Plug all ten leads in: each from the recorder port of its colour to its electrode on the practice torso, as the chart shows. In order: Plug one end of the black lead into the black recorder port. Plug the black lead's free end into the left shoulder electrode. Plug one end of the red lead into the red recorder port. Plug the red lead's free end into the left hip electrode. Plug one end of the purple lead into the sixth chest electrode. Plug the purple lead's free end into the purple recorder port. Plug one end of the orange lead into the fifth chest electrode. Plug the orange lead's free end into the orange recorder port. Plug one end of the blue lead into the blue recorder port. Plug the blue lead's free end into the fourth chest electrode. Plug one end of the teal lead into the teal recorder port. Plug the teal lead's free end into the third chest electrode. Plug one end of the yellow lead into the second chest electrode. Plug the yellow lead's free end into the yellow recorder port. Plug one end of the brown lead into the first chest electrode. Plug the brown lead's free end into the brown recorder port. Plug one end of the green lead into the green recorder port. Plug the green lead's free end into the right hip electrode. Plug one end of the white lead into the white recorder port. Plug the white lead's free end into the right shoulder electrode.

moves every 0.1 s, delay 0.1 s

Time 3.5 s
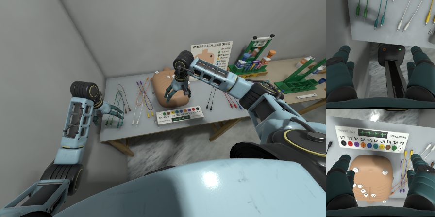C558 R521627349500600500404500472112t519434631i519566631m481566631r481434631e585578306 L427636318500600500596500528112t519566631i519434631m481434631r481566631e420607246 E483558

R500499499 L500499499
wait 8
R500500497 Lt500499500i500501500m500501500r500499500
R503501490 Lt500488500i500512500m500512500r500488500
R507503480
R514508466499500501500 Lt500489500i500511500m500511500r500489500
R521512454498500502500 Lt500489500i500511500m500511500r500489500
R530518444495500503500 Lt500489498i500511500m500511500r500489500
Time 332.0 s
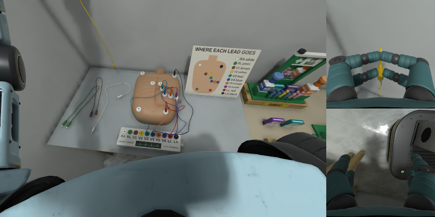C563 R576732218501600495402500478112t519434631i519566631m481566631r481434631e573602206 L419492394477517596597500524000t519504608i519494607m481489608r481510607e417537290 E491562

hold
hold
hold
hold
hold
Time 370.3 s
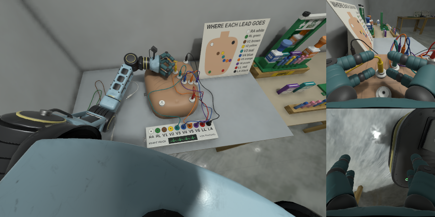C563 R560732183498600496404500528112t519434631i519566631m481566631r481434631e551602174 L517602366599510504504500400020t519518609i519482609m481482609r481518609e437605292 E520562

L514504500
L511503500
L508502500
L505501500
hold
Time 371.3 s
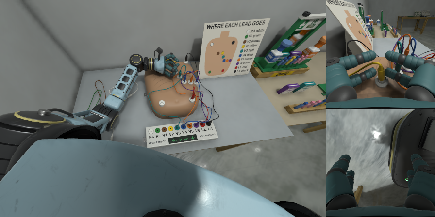C563 R560732183498600496404500528112t519434631i519566631m481566631r481434631e551602174 L523604366599510504504500400012t519514609i519486609m481485609r481515609e441605293 E520562

Lt500495500i500505500m500505500r500501500
Lt500495500i500505500m500505500r500501500
Lt500495500i500505500m500499500
Lt500495500i500505500
Lt500499499i500501499m500503498r500497498
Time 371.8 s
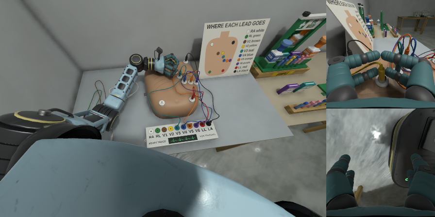C563 R560732183498600496404500528112t519434631i519566631m481566631r481434631e551602174 L523604366599510504504500400000t519507609i519492609m481489610r481515610e441605293 E520562

Lt500498497i500505495m500509495r500492495
Lt500500498i500501497m500505497r500496497
Lt500500499i500501498m500503498r500498498
Li500500499r500498499
Li500501500
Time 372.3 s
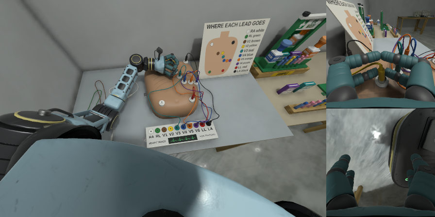C563 R560732183498600496404500528112t519434631i519566631m481566631r481434631e551602174 L523604366599510504504500400000t519507608i519493608m481489609r481514609e441605293 E520562

hold
Li500501500
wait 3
Lt500501501i500499500m500502499
Lt500505500i500496500m500499499r500500499
Lt500509501i500492501m500495500r500502500
Lt500509501i500491501m500494500r500503500
Lm500494500r500503500
Lm500497500r500502500
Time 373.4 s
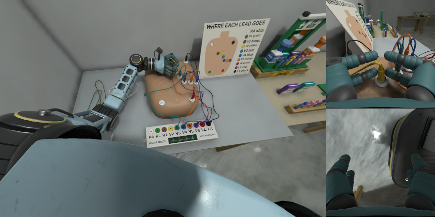C563 R560732183498600496404500528112t519434631i519566631m481566631r481434631e551602174 L523604366599510504504500400012t519515609i519487609m481486609r481516609e441605293 E520562

Lt500501500
hold
L499499499
L498499498
L497499498
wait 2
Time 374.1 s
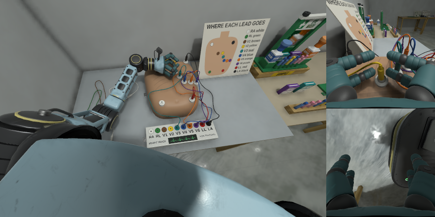C563 R560732183498600496404500528112t519434631i519566631m481566631r481434631e551602174 L522604366599511505505500400018t519517609i519483609m481483609r481517609e441605292 E520562

hold
Lt500495500i500505500m500505500r500495500
hold
Lt500495500i500505500m500505500r500495500
Lt500495500i500505500m500505500r500495500
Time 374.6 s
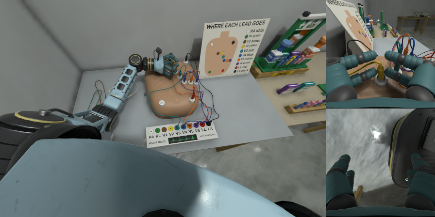C563 R560732183498600496404500528112t519434631i519566631m481566631r481434631e551602174 L522604366599510504505500400010t519513609i519487609m481486609r481514609e440605292 E520562

Lt500495500i500505500m500501500r500500499
Lt500495500i500505500r500500499
Lt500495499i500505499m500499499
Lt500499499i500501499m500503498r500498499
Lt500497497i500505496m500508495r500492496
Lt500497496i500506494m500509494r500491494
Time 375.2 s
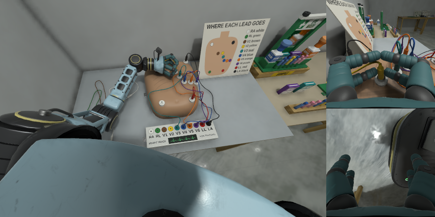C563 R560732183498600496404500528112t519434631i519566631m481566631r481434631e551602174 L522604366599510504505500400000t519507609i519493609m481487609r481513609e440605292 E520562

Lt500497497i500506495m500508495r500492495
Lt500500499i500501499m500504498r500497498
Lt500501501i500499501m500502499r500498499
Lt500501501
Li500499500
Li500501499m500503498
Lt500496497i500506495m500509494r500492494
Lt500492494i500512491m500514489r500486490
Lt500491493i500513489m500516487r500484487
Lt500495496i500508494m500512491r500488491
Lt500499498i500502497m500507495r500493495
Lt500503501i500497501m500502499r500498499
Lt500503501i500497501r500499499
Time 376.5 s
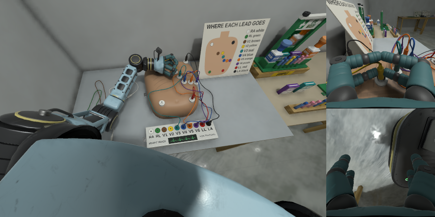C563 R560732183498600496404500528112t519434631i519566631m481566631r481434631e551602174 L522604366599510504504500400000t519506607i519494607m481489609r481512609e441605292 E520562

Lr500498499
Lt500499499i500501499m500505496r500495497
Lt500495496i500508494m500511492r500489492
Lt500491493i500513489m500516487r500484487
hold
L500498499t500497498i500505496m500511492r500489492
L500496499t500501500i500500499m500507495r500494496
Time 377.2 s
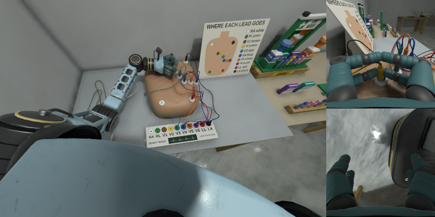C563 R560732183498600496404500528112t519434631i519566631m481566631r481434631e551602174 L522604366599510504504500400000t519506606i519495605m481489609r481511608e440605292 E520562

L500494499t500504503i500495503m500502499r500499500
L500491499t500503502
L500489498i500497502r500498499
L500489498t500496497i500505496m500509494r500491494
L500490498t500492494i500511491m500514489r500485489
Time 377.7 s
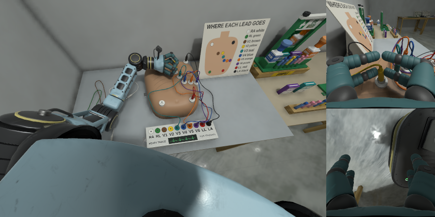C563 R560732183498600496404500528112t519434631i519566631m481566631r481434631e551602174 L522602366599510505505500400002t519509608i519491607m481488609r481513609e440605292 E520562

L500491499t500491493i500513489m500516486r500484487
L500490499t500494496i500509493m500515488r500486489
L500493498t500494496i500509494m500510492r500490492
L500490499t500493496i500510494m500511492
L500489498i500510493
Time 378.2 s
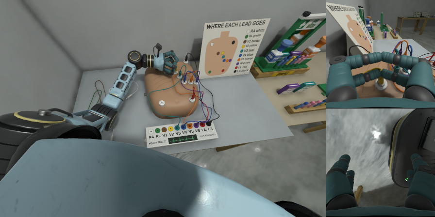C563 R560732183498600496404500528112t519434631i519566631m481566631r481434631e551602174 L522599366599510504504500400000t519506606i519495605m481493606r481507606e440605293 E520562

L500489498t500492495i500511492
Lm500511491r500489492
hold
Lt500492494i500512491r500489491
Lm500512490
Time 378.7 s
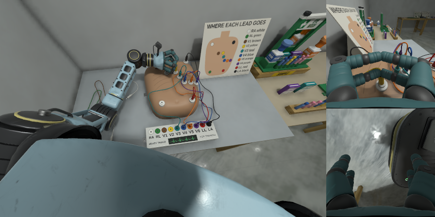C563 R560731182498600495404500528112t519434631i519566631m481566631r481434631e551602173 L522598365599510504504499400000t519505607i519495606m481493607r481506607e440605292 E520562

hold
Lt500491494i500512491
L501495497
L501498497
L501499497t500493495i500510492m500510492r500491492
